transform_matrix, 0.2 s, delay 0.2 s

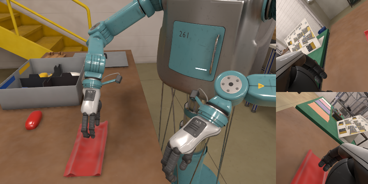R 494 -129 84, 4 2 -100, 79 62 4, 51, tips 15 14 124, 21 80 125, 4 80 125. L 472 191 132, 14 -2 -99, -98 14 -14, 30, tips 15 -24 124, 21 -69 125, 4 -69 125. Base. Camera 758 344 510, -62 -62 -48, -70 71 0
right matrix: -0.617 0.786 0.039 0.494 0.787 0.617 0.018 -0.129 -0.010 0.042 -0.999 0.084; gripper: 0.051; thumb: 0.015 0.014 0.124; index: 0.021 0.080 0.125; middle: 0.004 0.080 0.125
left matrix: -0.139 -0.980 0.143 0.472 -0.990 0.138 -0.016 0.191 -0.004 -0.144 -0.990 0.132; gripper: 0.030; thumb: 0.015 -0.024 0.124; index: 0.021 -0.069 0.125; middle: 0.004 -0.069 0.125
base: 0.000 0.000 0.000

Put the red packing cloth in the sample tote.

right matrix: -0.729 0.684 0.007 0.504 0.684 0.729 0.003 -0.148 -0.003 0.007 -1.000 0.065; gripper: 0.052; thumb: 0.015 0.013 0.124
left middle: 0.004 -0.070 0.125
